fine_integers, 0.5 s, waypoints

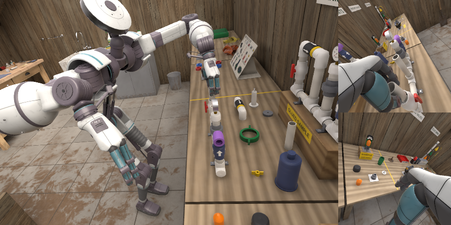R 439 -569 337, 1 1 -100, 85 -52 1, 119, tips 21 -14 152, 30 130 154, 6 130 155. L 581 84 246, 0 -1 -100, -53 85 -1, 24, tips 22 -34 153, 34 -80 155, 9 -78 154. Base. Camera 802 -898 757, -39 76 -52, 92 35 -18
43933,-56870,33729,-27401,-15358,-177,11900,2132,-1358,15191,2993,12960,15360,577,13028,15451,58099,8371,24564,8709,-30104,202,2434,2164,-3406,15283,3410,-7958,15472,869,-7801,15403,0,0,0

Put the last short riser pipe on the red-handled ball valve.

43905,-56855,33770,-27406,-15360,-180,11900,2124,-1353,15192,2996,12954,15362,572,13023,15453,58110,8401,23128,8713,-30127,236,966,2330,-4962,14897,3278,-6994,15194,812,-7219,15197,-4,8,5
